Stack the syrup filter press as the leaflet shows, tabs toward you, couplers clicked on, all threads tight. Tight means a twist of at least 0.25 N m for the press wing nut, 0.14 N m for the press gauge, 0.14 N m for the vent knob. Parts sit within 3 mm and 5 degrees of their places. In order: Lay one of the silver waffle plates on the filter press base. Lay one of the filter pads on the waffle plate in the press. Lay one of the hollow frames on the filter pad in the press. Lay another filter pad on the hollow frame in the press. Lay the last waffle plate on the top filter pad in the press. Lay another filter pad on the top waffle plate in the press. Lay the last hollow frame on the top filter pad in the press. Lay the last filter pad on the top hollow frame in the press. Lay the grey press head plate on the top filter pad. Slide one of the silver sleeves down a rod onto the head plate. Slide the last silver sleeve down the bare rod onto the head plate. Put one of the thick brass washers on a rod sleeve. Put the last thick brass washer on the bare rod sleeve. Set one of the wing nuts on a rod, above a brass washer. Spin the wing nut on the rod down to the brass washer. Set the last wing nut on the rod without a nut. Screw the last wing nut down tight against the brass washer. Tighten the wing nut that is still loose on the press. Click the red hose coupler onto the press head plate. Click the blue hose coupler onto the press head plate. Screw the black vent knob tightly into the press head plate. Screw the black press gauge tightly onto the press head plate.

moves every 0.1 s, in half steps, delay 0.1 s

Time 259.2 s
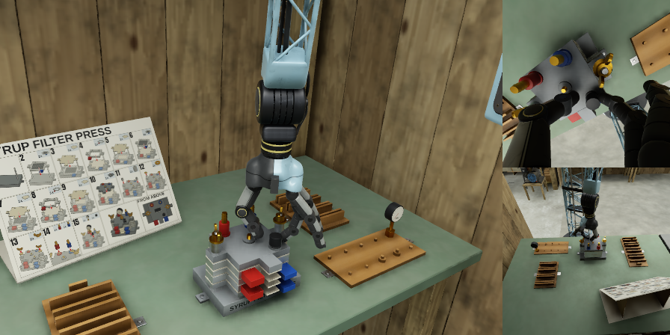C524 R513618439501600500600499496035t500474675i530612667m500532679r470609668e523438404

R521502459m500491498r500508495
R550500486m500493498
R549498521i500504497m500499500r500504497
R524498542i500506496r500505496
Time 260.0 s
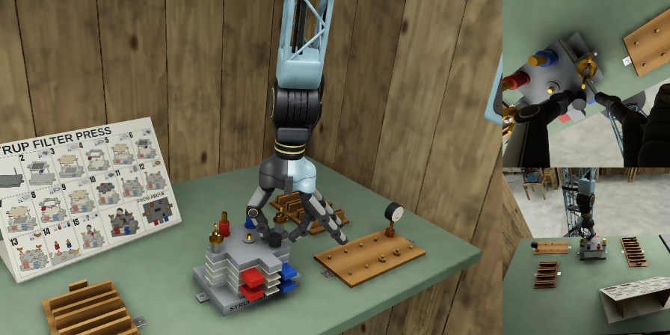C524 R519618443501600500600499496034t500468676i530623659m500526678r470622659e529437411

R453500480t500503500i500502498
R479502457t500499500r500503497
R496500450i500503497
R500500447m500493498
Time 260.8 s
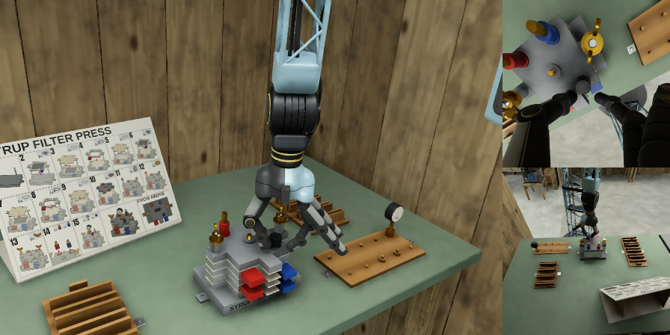C524 R520618434500600500600500496031t500470676i530622660m500524677r470622660e528436410

R506498552i500503497m500502501
R503502557t500508499
R481502540t500509499i500503497
R452500515t500509499
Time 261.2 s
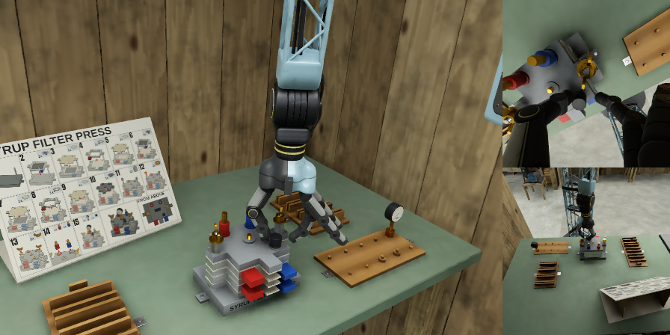C524 R519619443501600500600499496034t500468676i530621660m500526678r470622660e529437411

R453500479t500503499
R480500459t500500499i500503497
R497500452t500499500
R500500449m500492498
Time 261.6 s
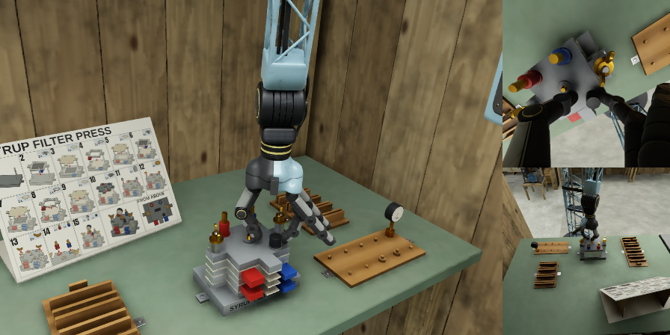C524 R513618440501600500600499496037t500473675i530620661m500533680r470622660e523439405

R523500461i500503497m500491498
R550500486t500499500m500492498
R549500521i500503497m500498500
R522498543i500503497m500501500
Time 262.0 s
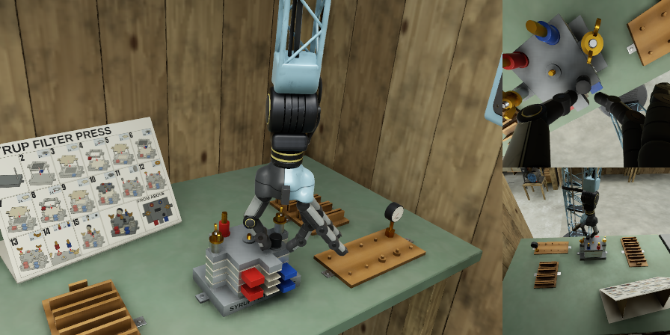C524 R519619434501600501600499496029t500472676i530619662m500524677r470622660e526436408

R506500552i500503497
R503502557t500507499i500503497
R481502540t500509498
R454500515t500509498i500505496
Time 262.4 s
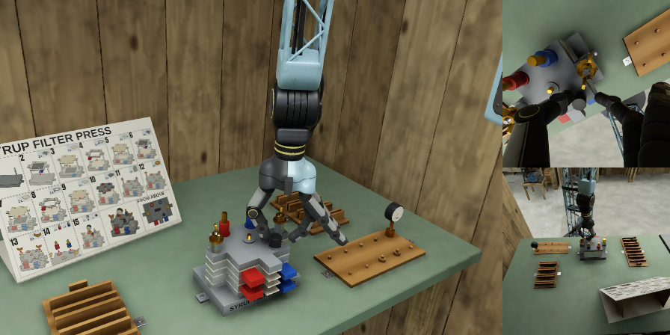C524 R519619443501600500600499496034t500468676i530616665m500525678r470622660e529437411

R453500479t500503499i500506495
R478500459t500500501i500505496
R496500450i500505496
R500500447i500505496m500493499
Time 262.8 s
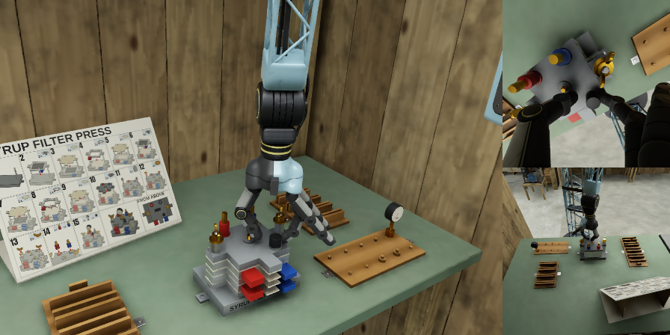C524 R513619440501600500600499496037t500473676i530619662m500533679r470622660e523439405

R523502461t500499500i500505496m500491499
R551502488m500493499
R549500521m500498500
R522498543m500501500
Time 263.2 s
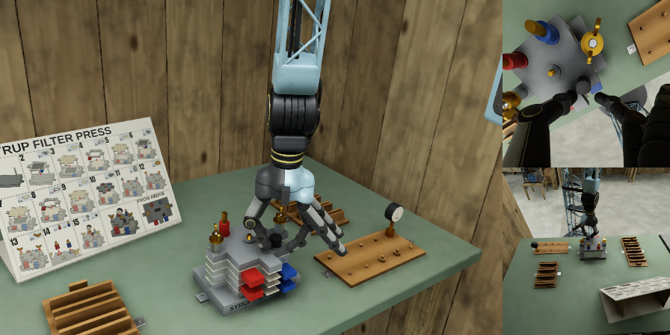C524 R519619434501600501600499496029t500472676i530623658m500524678r470622660e526436408

R506498552i500502498
R503500558t500508498
R481502540t500510498
R454500515t500509498
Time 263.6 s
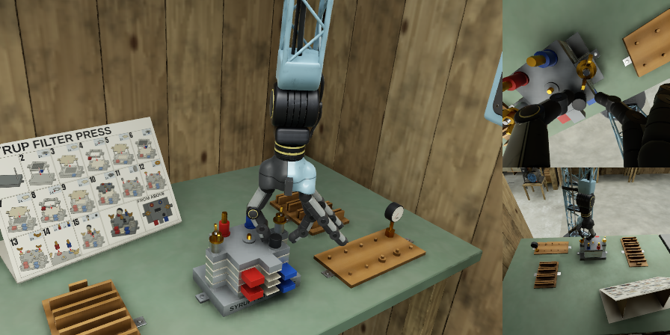C524 R519619444501600500600499496034t500469676i530623659m500526678r470622660e528437411

R451500479t500503499i500503497
R478500457t500499500
R496500450
R500500447m500492499
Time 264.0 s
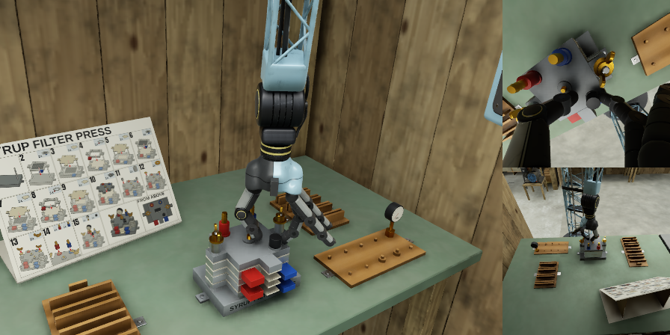C524 R513619440501600500600499496037t500473675i530623659m500533679r470622660e523439405

R523500463m500491498
R551500488m500493498
R549500521m500499499
R522498543m500501500
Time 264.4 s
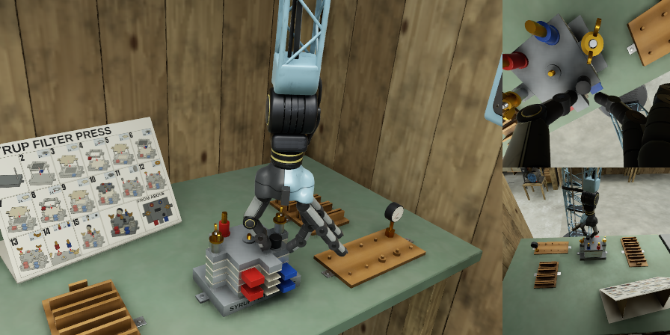C524 R520619434500600500600500496031t500470676i530622659m500524677r470622660e528436410

R506500554m500502501
R503502558t500507499
R481502540t500509498e486516490
R452500517t500509498
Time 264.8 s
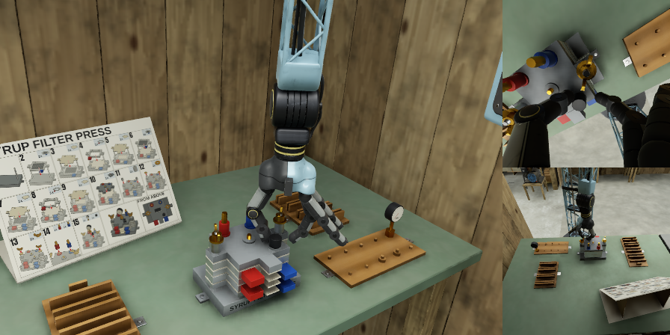C524 R519619444501600500600499496034t500469676i530622659m500526678r470622660e528438411

R451500497t500503500
Rt500499500
hold
hold
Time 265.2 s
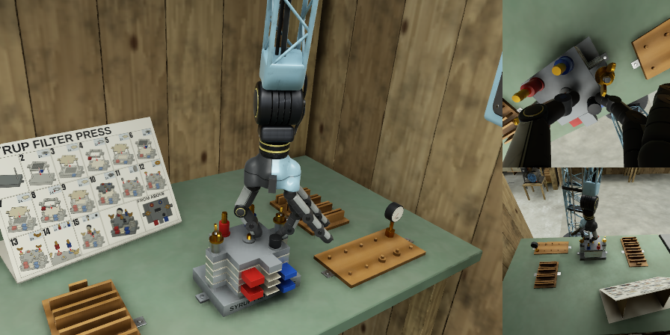C524 R512619444501600500600499496028t500475675i530622659m500526678r470622660e524440407

Rt500496501
R498500490t500498501
R501500473
R499500455t500496502
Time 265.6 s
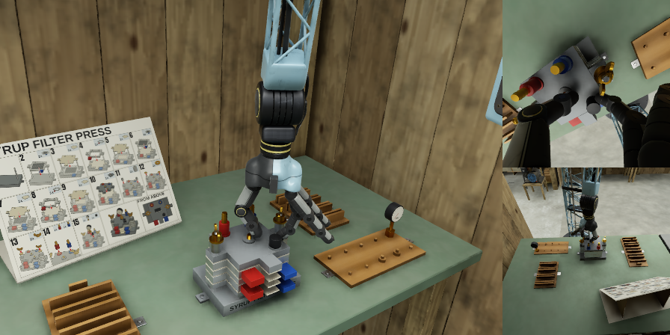C524 R513619443501600500600499496029t500474675i530622659m500526678r470622660e524440407

R495500444t500497501
R504500446t500499500m500493498
R535500471m500490498
R557500499t500501500m500495499
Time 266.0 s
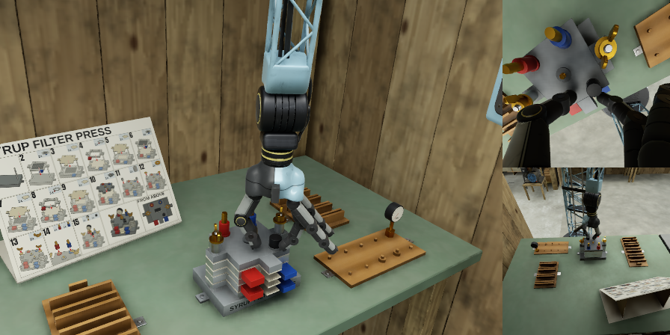C524 R514619434501600501600499496033t500471676i530622659m500527678r470622660e524438405

R540500527m500499500
R512500542t500501500m500501500
R505500558t500504499
R498500564t500506498
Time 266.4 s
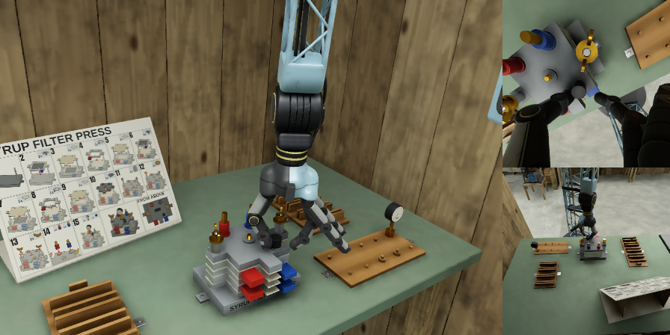C524 R519619439500600500600500497036t500466677i530622659m500525678r470622660e529437411

R473502542t500509498m500501500
R452500503
R459500467t500501500
R483500454
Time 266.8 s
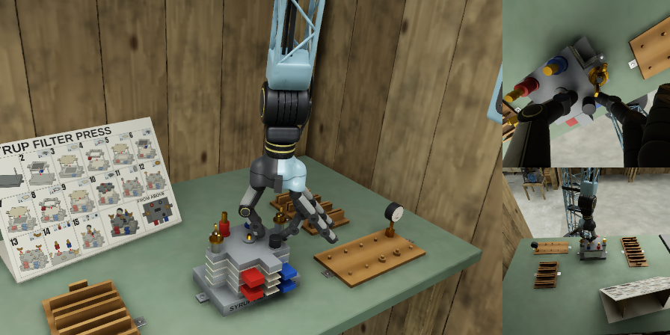C524 R513619442501600500600499496032t500474676i530622659m500529679r470622660e524440407

R496500448
R500498447t500498500m500492498
R511498473m500491498
R524500499500494500500t500499500m500493499
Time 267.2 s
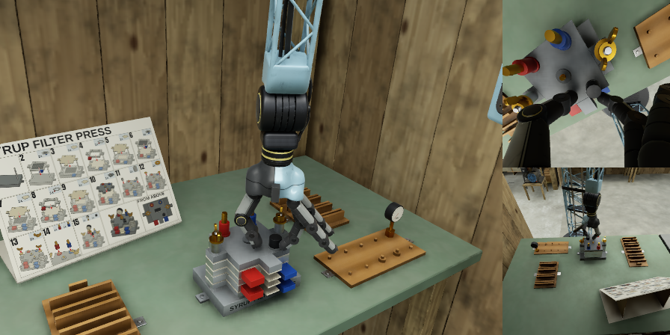C524 R513619434501600500600499496032t500472676i530622659m500528678r470622660e523438404

R525500515498482500500m500499500
R511498514498466500500
R498500513500446500500m500502500
R499500516500440500500
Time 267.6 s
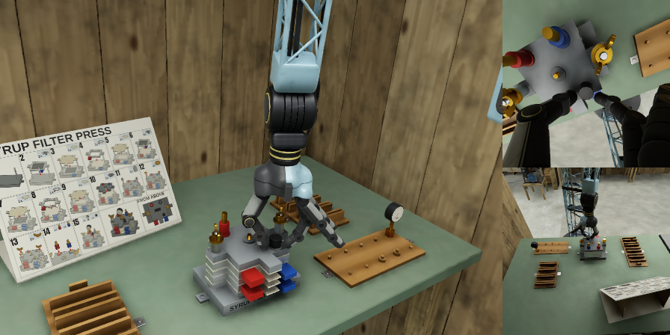C524 R516619436500600500599500515030t500472676i530622659m500525678r470622660e527437409

R503500518500450500500
R502498512500466500500t500502500i500502498m500498500r500503497
R500498502500484500500t500505500m500494500
Rm500495500
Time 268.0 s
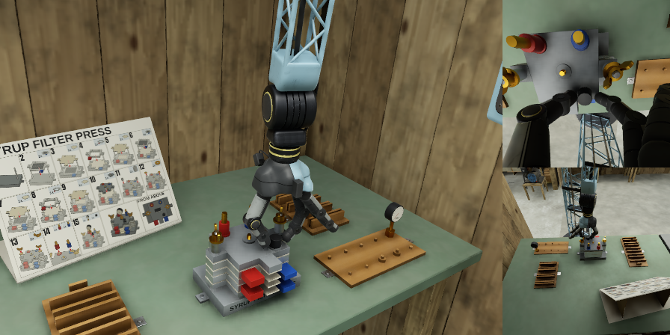C524 R516619439501600500589499546029t500472676i530622659m500525678r470621660e529437412

Rt500505500m500496500
Rt500503499m500496499
Rt500513495i500500499m500481493r500501499
Rt500523490i500497503m500468484r500497502
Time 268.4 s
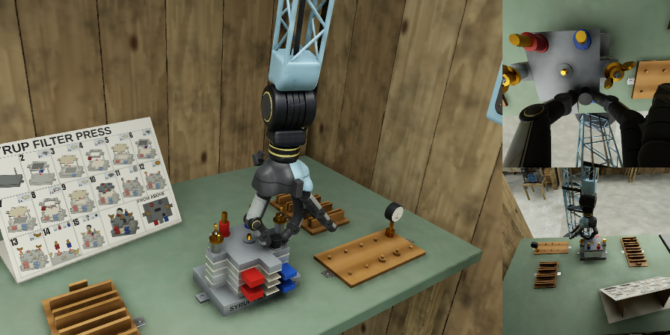C524 R516619439500600500589499546023t500475676i530621660m500521678r470621661e530437412

Rt500527488i500494505m500462480r500494505
R502500500500504500500i500493505r500494505
R502500500500518500500t500527488i500493505r500495503
R502500500500532500500i500494504r500496503
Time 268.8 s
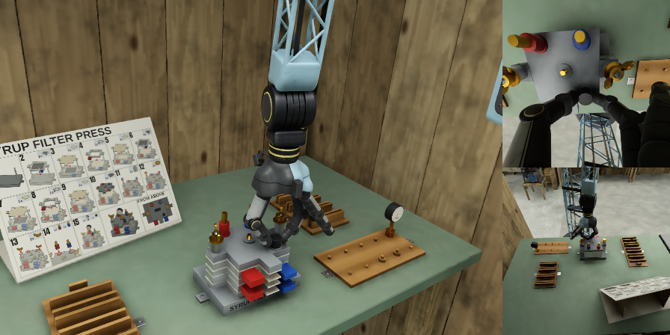C524 R516619439500600500590499544020t500476675i530613667m500519677r470613667e530437412

R502500500500542500500i500493504r500496503
R502500500500546500500i500493504r500495503
R502500500500542500500i500493504r500498501
R500500500500532500500i500493504
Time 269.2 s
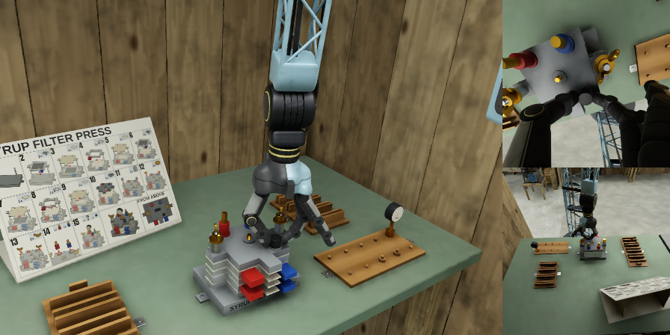C524 R516619439500600500599500515020t500476675i530605671m500519677r470606671e528437410

R500500500500516500500i500494503r500497501
hold
Ri500497501r500495503
Ri500497501r500494503
R502500500500514500500
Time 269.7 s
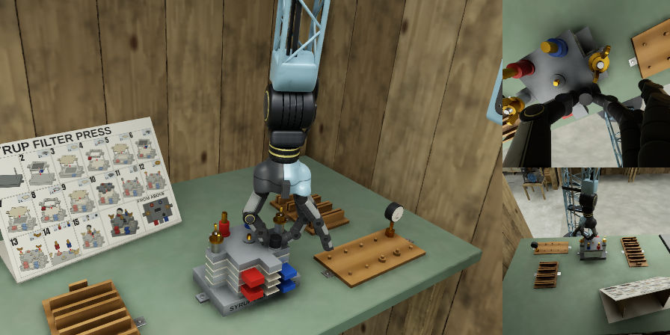C524 R516619439500600500600500506020t500477675i530598675m500519677r470603673e527438409

R502500500500540500500i500498501
R500500498500552500500r500497501
R500500498500534500500
Rr500497501
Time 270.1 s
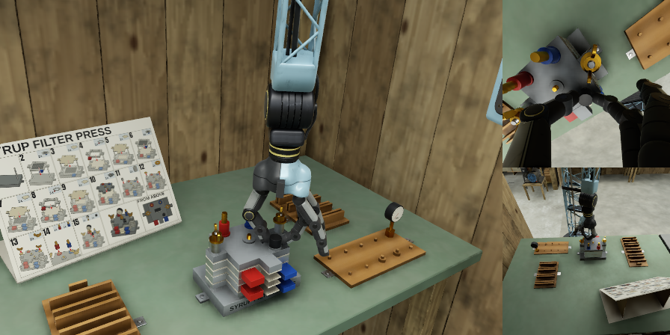C524 R516619439500600500599500484019t500477675i530595676m500519677r470597675e525438407

hold
hold
Rt500516494m500476490
R500498498t500503499m500495499r500501500
Rt500499500m500500501
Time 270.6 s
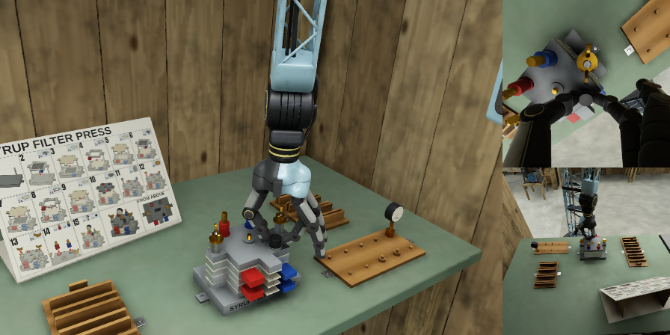C524 R516619439501600500598500480020t500477675i530595676m500520677r470595676e525438407

Rm500500499
R500500498500502500500t500499500m500500499
R500496498m500500499
R502482500t500496500m500502500
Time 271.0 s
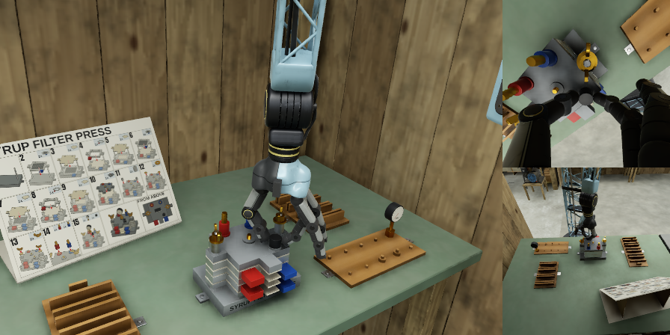C524 R516619439501600500598499479024t500475675i530595676m500522678r470596676e524438406

R502464500m500502499
R502440500i500504498m500503500r500503498
R504424501500496500500i500516491m500503500r500516491
R521434512500482500500i500517491m500503501r500520488
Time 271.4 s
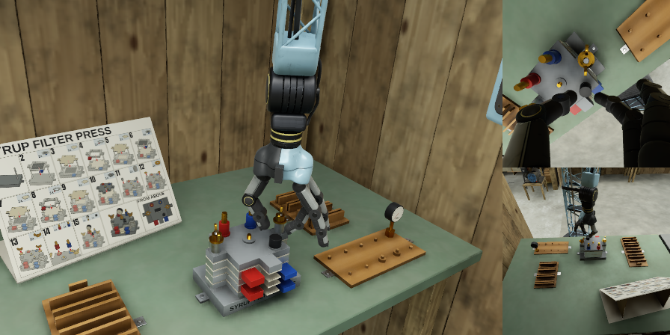C524 R516609439500600500598500479030t500471675i530597675m500525677r470597675e525432403

R542456529500466498500i500516490r500516490
R564484545498450498500i500515489r500514490
R576502555498438500500i500512491r500510492
R585508561498432500500i500508493r500507494
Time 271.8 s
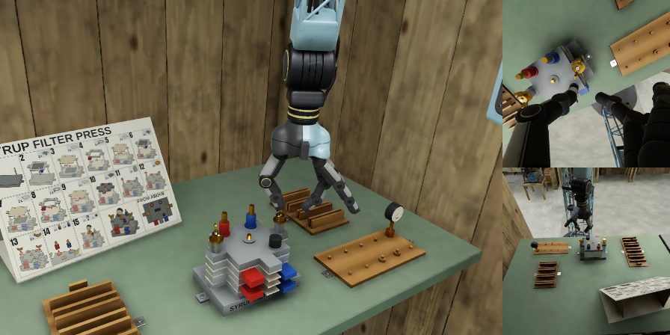C524 R526602446501600500600499508033t500471675i530619662m500527678r470620661e533422407

R590508564500428500500i500503497
R592508566500426500500t500499500i500503497r500504496
R596510567500422500500i500503497
R599510570500420500500
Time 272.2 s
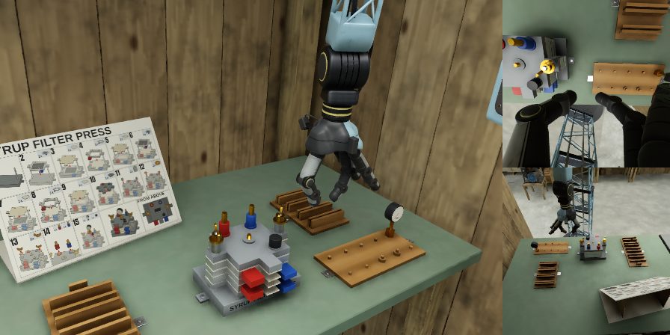C524 R545604460501600500581499559033t500471675i530621660m500527678r470621660e552423425

R601510570500420500500i500503497r500503497
R599510568500420500500i500503497
R599510568500420500500
R599510570500420500500i500503497r500503497
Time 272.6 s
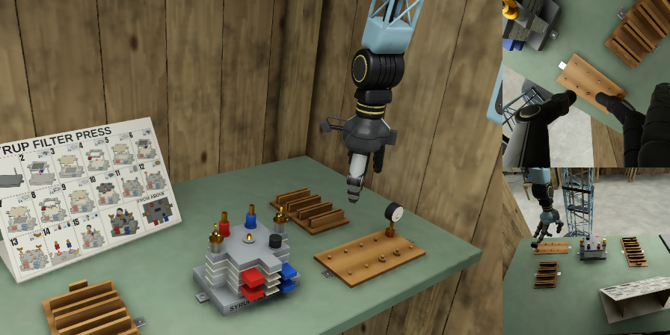C524 R566606474501600500532500595033t500470675i530619662m500527678r470620661e574425440

R599508570500422500500i500503497e628520549
R599510568500422500500i500503497e628522542
R596512567500424500500i500503497r500503497e623526533
R580522556500436500500i500503497e601536527
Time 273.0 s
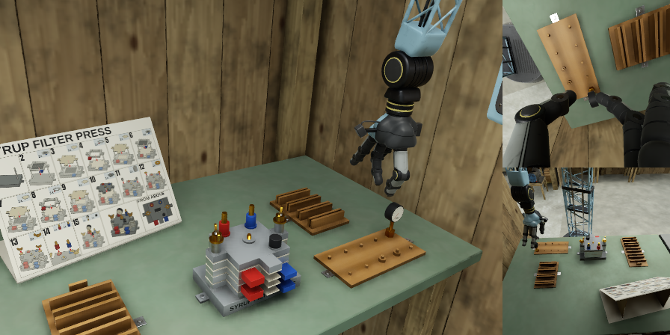C524 R587608489500600500473500596033t500470675i530617663m500527678r470619662e600429451

R559540542500452500500i500504496r500503497e572548525
R536550526500470500500r500503497e539550521
R514546511i500506495r500503497e511542516
R503530504502498500500e498524509
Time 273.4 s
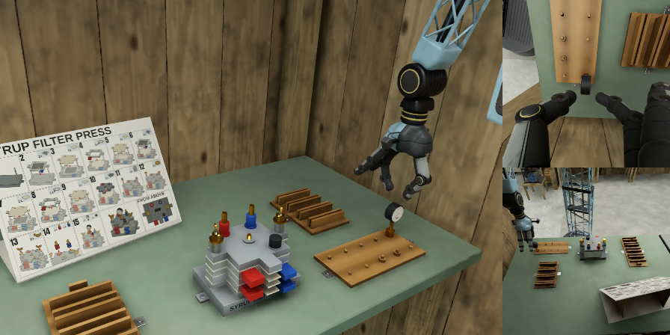C524 R598617497500600499444501583033t500470675i530615665m500527678r470617664e616439456

Rr500505496e494508503
Ri500505496r500506495
Ri500505496r500505496
Ri500505496r500505496
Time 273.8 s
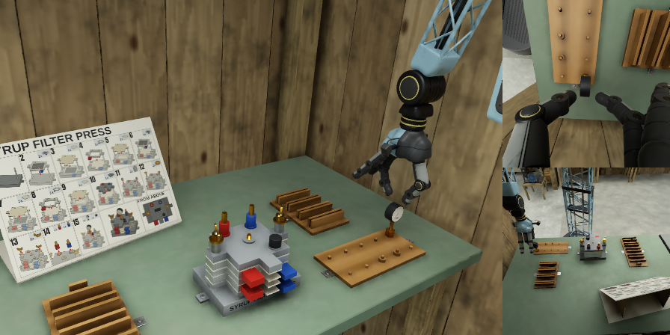C524 R598619497500600500444500583033t500470675i530620662m500527678r470619662e616442457

R502506500i500504496r500505496
R502516498r500505496
R502528498
R500536500500500502500
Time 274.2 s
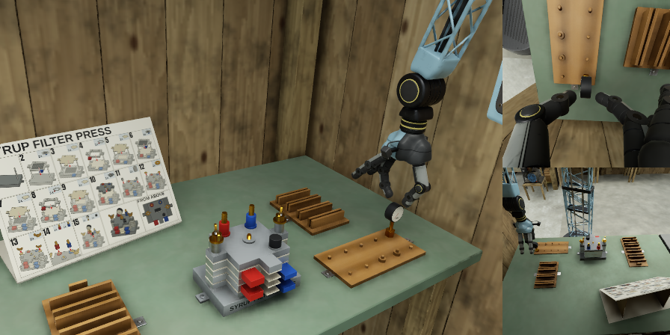C524 R599622497500600500444500583033t500470675i530624658m500527678r470624658e616443458

R500536500
R500530500
R500518500t500503500m500497500
R500510500t500506500m500493500
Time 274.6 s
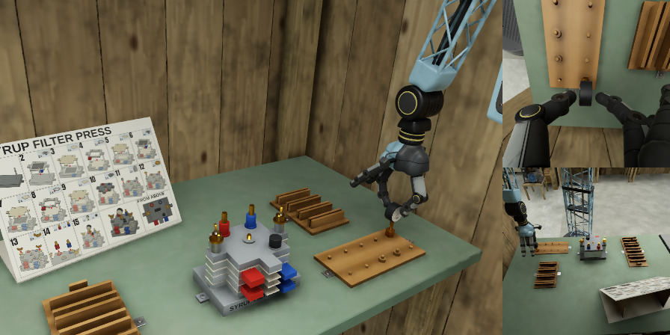C524 R599629497499600500444500583033t500470675i530624657m500527678r470623659e616450460

Rt500510500m500490500
Rt500509500m500495500
Rt500504500m500495500
Rt500503499i500499501m500491497r500501499
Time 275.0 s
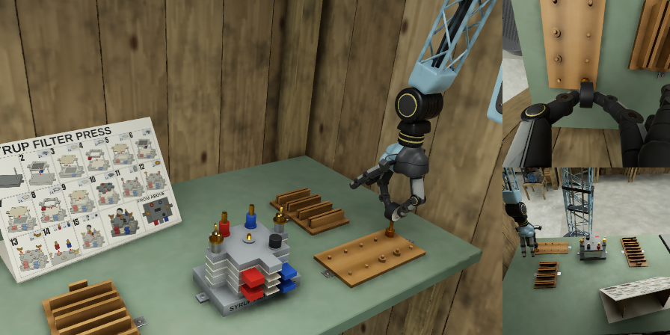C524 R599629497499600500444500583019t500478676i530624657m500520679r470623659e616451460

Rt500512495i500494505m500477490r500498502
Rt500520491i500493506m500467483r500494505
Rt500519491i500492506m500470485r500491507
R500488498t500519492i500492506m500470486r500491507
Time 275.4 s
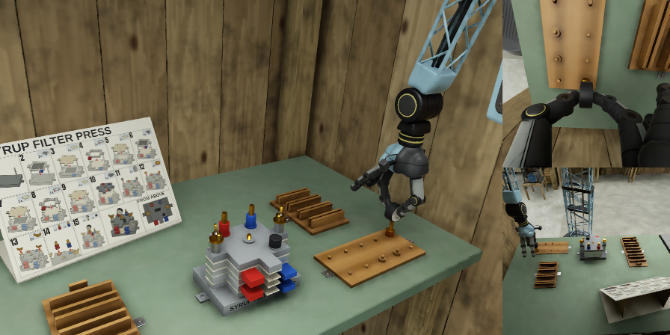C524 R599629497499600500444500583016t500479675i530619662m500518677r470618663e616451460

R500472498i500492506r500494504
R500444500t500519492i500492505m500469485r500497502
R500418500i500492505
R500394500i500492505
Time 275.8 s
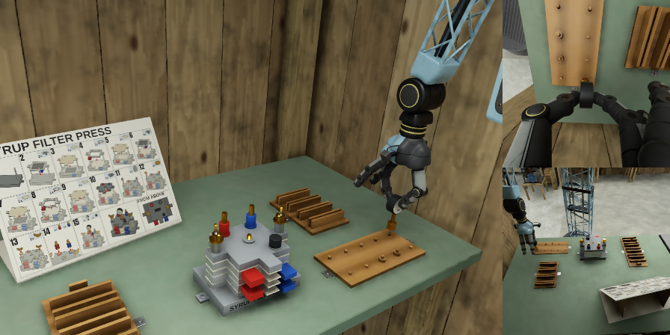C524 R599621497499600500444499583015t500479675i530609669m500518677r470606671e616446458

R502384500i500492505
R495380497i500492504r500502499
R484384493i500493503
R461404479
